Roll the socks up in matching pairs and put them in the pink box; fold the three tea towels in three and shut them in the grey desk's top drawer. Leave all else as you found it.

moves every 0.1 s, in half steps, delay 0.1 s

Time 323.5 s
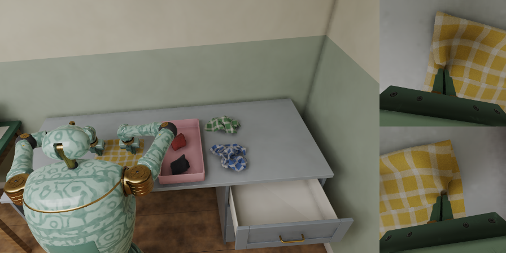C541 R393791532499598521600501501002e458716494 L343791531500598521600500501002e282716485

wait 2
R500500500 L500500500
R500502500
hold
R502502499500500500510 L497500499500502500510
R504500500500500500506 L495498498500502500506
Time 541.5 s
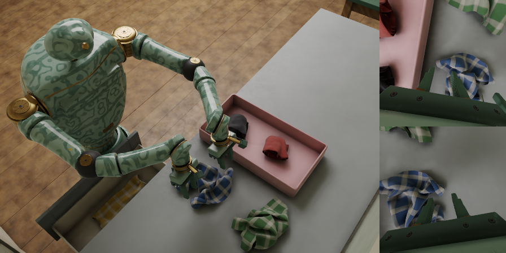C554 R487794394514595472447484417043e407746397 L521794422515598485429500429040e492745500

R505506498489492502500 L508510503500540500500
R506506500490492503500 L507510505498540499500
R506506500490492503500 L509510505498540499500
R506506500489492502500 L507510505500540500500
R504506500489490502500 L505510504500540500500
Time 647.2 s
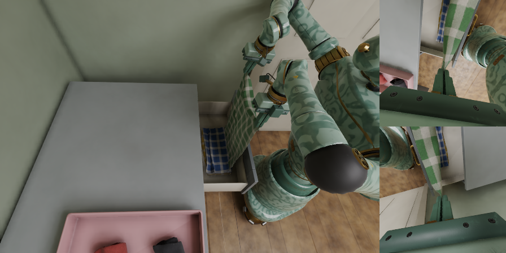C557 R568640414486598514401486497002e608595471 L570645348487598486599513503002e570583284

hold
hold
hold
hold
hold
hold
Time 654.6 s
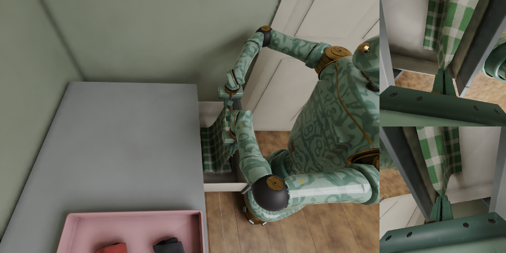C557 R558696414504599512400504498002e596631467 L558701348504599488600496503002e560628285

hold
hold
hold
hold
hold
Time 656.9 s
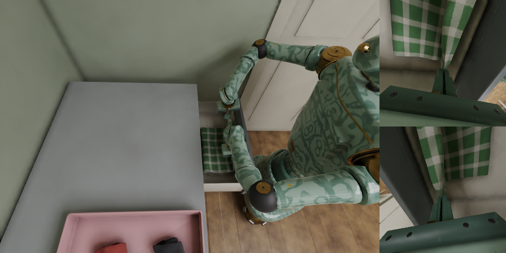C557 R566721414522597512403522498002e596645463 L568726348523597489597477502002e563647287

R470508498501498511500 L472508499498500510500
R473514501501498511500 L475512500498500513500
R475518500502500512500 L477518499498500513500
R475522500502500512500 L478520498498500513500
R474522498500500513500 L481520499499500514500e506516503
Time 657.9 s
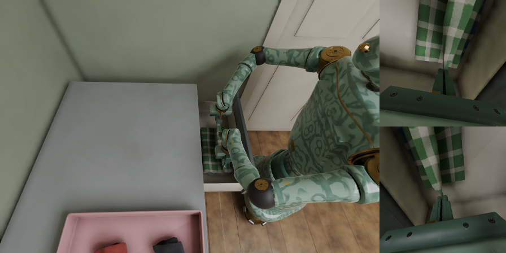C557 R551732414499599515400499498002e595652458 L555735348500599486600500503002e565652290

R475522500500498518500 L477518499498500517500
R475522500500500518500 L479518500498502517500
R475520500501500515500 L481516499499500516500
R486512499 L488510499498500510500
R496502500500500504500
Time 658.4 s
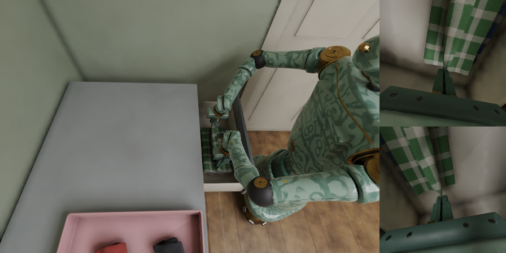C557 R545737414487598515401487498002e596656456 L550740348487598484599513503002e566654292

hold
L502498499501500502500
R500500500
hold
hold
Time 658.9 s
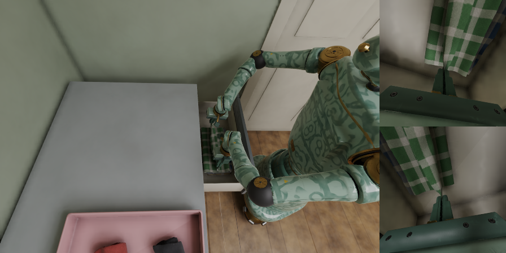C557 R545737414486598515401486498002e596656457 L550740348487598484599514502002e566654292

R518484500500500491500 L514486501502500490500
R534468500500500482500 L528474501501500481500
R544458502499500476500 L534466500501500477500
R544460502498500474500 L537468501503500476500
R544462502498500474500 L537468501503500476500
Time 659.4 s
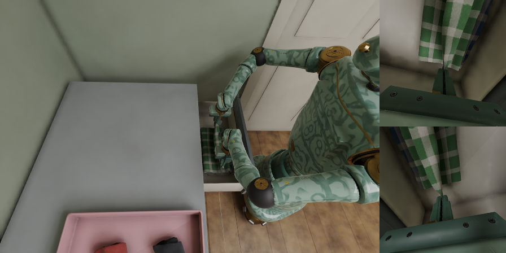C557 R552730414500599514400500497002e596652459 L556734348501599486600499502002e565651290

R546466501498500474500 L537470501502500474500
R546466501498500474500 L537470501502498474500
R546468501499500473500 L537472501503498476500
R544476502499500478500 L537480501504500478500
R546488501499502480500 L538490500503500480500
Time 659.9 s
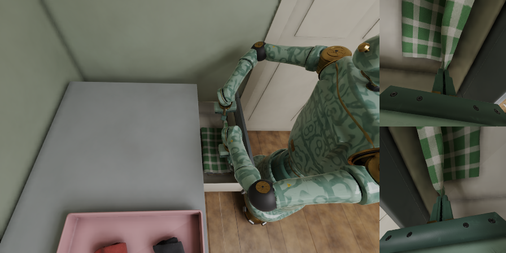C557 R562723414519597513402520497002e595647461 L565727348520597488598480503002e564649288

R544494502499502480500 L538494500501500481500
R541496501498500483500 L537496501502498483500
R525504500499500489500 L522506499
R506512499 L506514499
R486514499500500500500 L488514499498502501500
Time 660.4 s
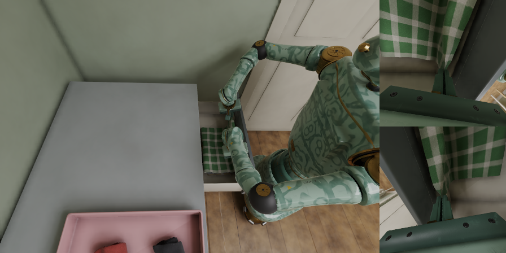C557 R571723414532594512405532497002e596647462 L572728348532594490595468503002e565651286

R475510500500500504500 L478508501498502505500
R470506500501500506500 L475506500499500507500
R472506499502500508500 L475506500499500507500
R470506500502498508500 L474506498498500505500
R470508500502498508500 L472506499497500508500
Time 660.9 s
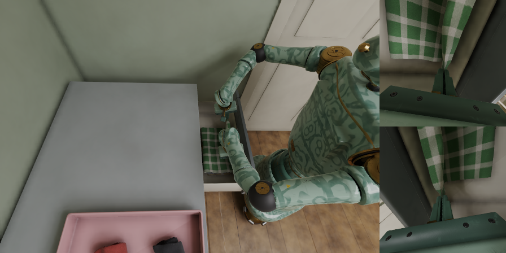C557 R565725414527595512404528498002e595648460 L567730348528595489596472502002e565651288

R472512499501500511500 L475512500498500510500
R477518499502500512500 L479518500499500514500
R477520499501500515500 L484520499499502514500
R477520499501500515500 L484518499499502514500
R477522499501500515500 L481520499499500514500
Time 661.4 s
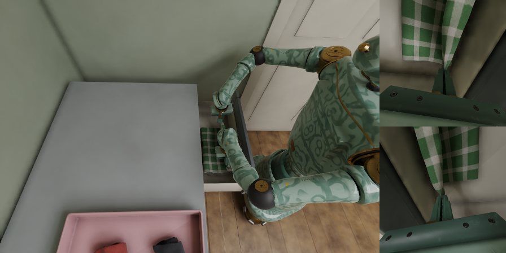C557 R557730414517598514401517498002e594651457 L560734348518598487598483502002e565653290

R477522499501498515500 L481520499498500517500
R477520499500498518500 L481518499498500517500
R478520501501500520500 L482514500499500519500
R478520501501500520500 L481514499499500519500
R477518499501500520500 L481514499498500522500
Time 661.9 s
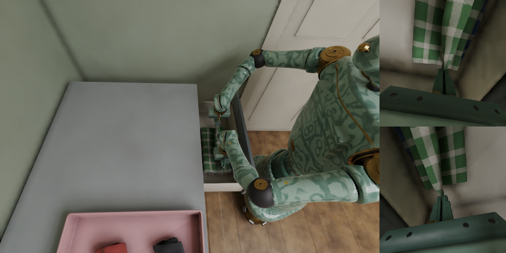C557 R551735414503599515400504497002e595654456 L556739348504599486600496503002e566654291

R477518499500500521500 L481514499498500522500
R477516499500500521500 L482512500499500519500
R484510499500500513500 L488508499499500512500
hold
hold
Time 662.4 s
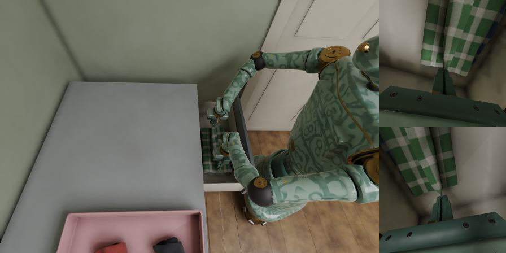C557 R546739414489598515401490497002e596657456 L552742348490598484599510503002e566655292

hold
R494508501501500506500 L493504499498500505500
R484516499499500512500 L484510499498500510500
R477520499499500514500 L479514500499500512500
R477518499499500516500 L479514500500500513500
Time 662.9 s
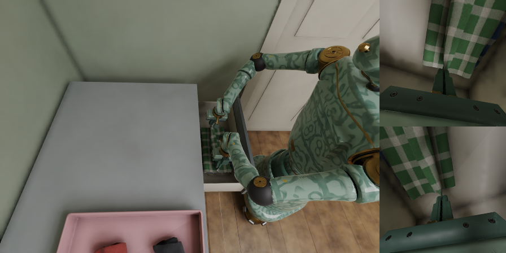C557 R543742414483597515401484498002e597659455 L549744348485598484599515503002e567656293

R478518501499500516500 L478514498500502513500
R479518500499498516500 L481512499499502512500
L488508499
R497504499500500504510 L496502500499500503510
R495498498499502503507 L496500500499500503507
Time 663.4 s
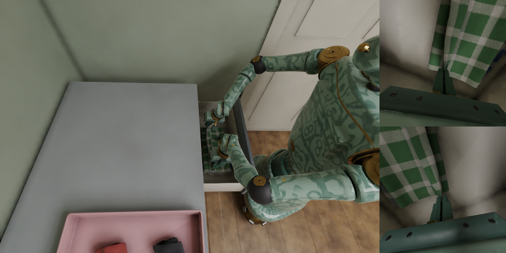C557 R539746414474595515403474497005e598662454 L545746348478596483597522502012e568658294

R490500498500500504512 L491500500500500504505
R488500499500500504500 L488500499
R491500500500500504513 L488498499501500502508
R489498501500500504500 L488498499499500503500
R489500501500500504500 L488500499500500504500
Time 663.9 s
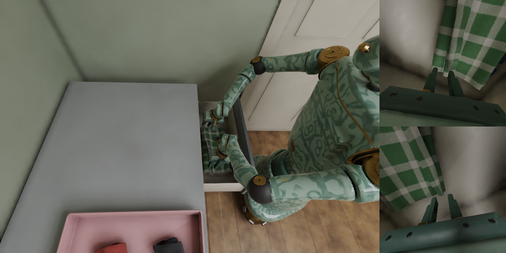C557 R537746413471595515404471498026e598662453 L542746348476596483597524502026e568658295

R488500499501500506500 L488500499500500504500
R490500498501500506500 L487500498500500504500
R490500498498500505500 L487498500500500504500
R491500500498500505500 L487498500500500504500
L493498499500500504500
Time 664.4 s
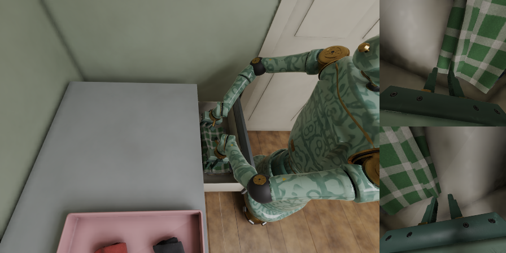C557 R533746413467593515406466498026e598663452 L539747347473595483596528502026e568658295

hold
hold
hold
R513486500499500494500 L512486501503500496500
R525476500498498488491 L523474501504500491491
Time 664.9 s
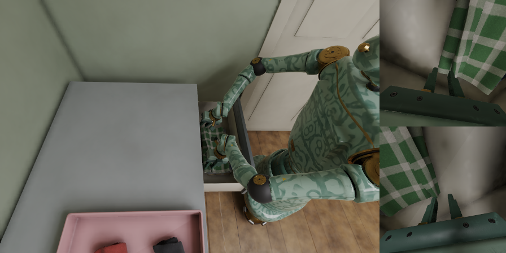C557 R533746413466593515406466498026e598663452 L539746347471594483596529502026e568658295

R536476499496498484500 L533474503507500487500
R543484500496498480492 L541486501505500484488e493486483
R547490500496500480500 L543490500505500484500
R547492500496500480500 L541490501505502484500
R546494501496500480500 L539494502505502484500
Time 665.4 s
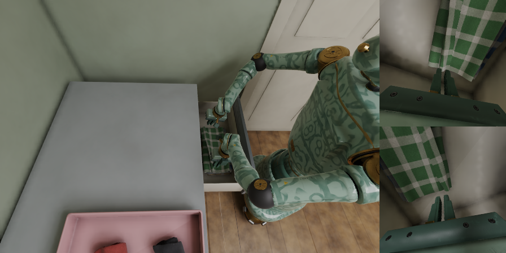C557 R544742413481597511402481498007e599660457 L548742348483598488598518503009e566655291

R541496501495498482492 L535496502505500484492
R539498502495500482500 L535500502505500484500
R537500501496500484500 L530500500506500486500
R523498501499500489500 L521500500
hold
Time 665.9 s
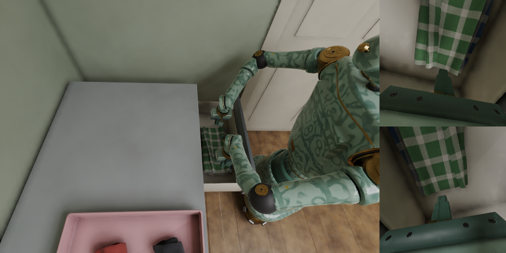C557 R554741414496600507400496497000e601658460 L557741348496600493600504503000e567655287

R502500499499500498500 L502498499499500498500
R500500500
hold
R500500496 L500500504502500499500
R496508471496500493500 L497510524505500493500
